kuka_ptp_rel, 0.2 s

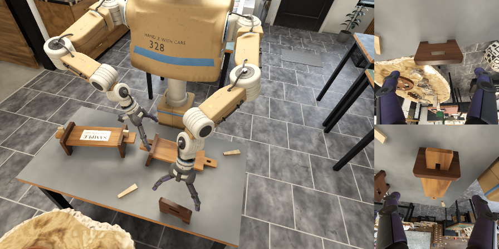R joints 77 20 -94 100 -56 -5 -24, 340 -14 169, -5 49 -87, -99 -15 -3, 126, tips 0 -83 141, 0 82 142. L joints 84 10 -107 55 -51 -9 35, 584 157 146, 40 -8 -91, 19 98 -1, 126, tips 0 85 140, 0 -84 141. Torso joints 617. Base. Camera 889 237 872, -67 -13 -73, -24 97 5

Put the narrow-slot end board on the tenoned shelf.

R: GRIP(125.7)
L: PTP_REL {A1 -0.50, A2 -1.00, A3 -0.06, A4 -2.81, A5 0.45, A6 0.58, A7 -0.24}
